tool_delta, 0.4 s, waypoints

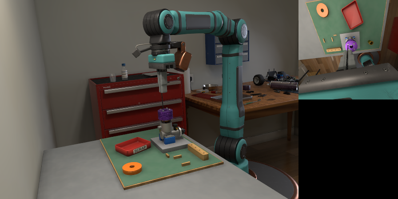R 37 147 874, 0 100 0, -43 0 90, 2. Camera 372, -2 20 98, 100 8 0

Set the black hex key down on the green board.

R491469505500500537498
